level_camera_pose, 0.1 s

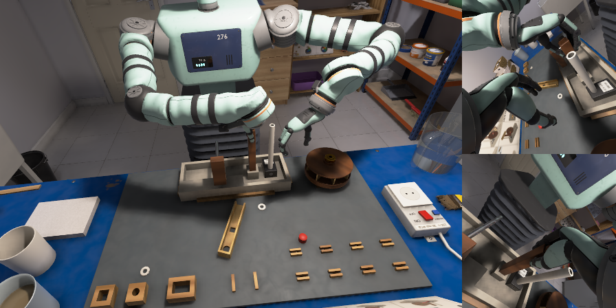R 24 456 597, 5 100 9, -2 -8 100, 16, tips 8 29 106, 18 57 108, 3 58 109. L 142 439 522, 0 100 0, 92 0 39, 56, tips 13 -5 105, 18 -74 105, 4 -73 105. Base. Camera 650, -5 66 75, 100 7 0
R506614399505600509498492600016t500500500i500500500m500500500 L535610380500600500592500539056t500500500i500500500m500500500 B500500500

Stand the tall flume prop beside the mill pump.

R506616399506600508499492600000t505525491i499487497m501485495
